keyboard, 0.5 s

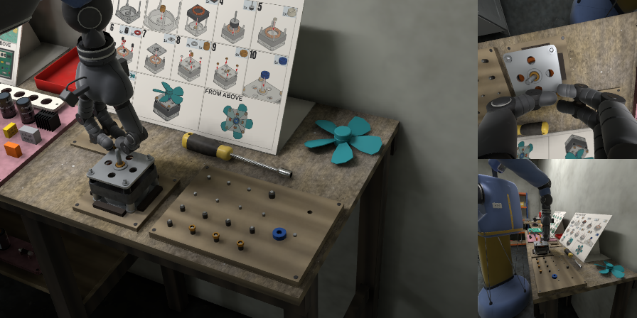R -266 703 956, 0 100 -1, -75 0 66, 0, tips 0 -12 157, 15 8 158, -15 10 159. Camera 766, -5 62 79, 100 7 0

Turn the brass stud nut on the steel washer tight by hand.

> a6 r1 w2 q53 z11 index 0 2 1
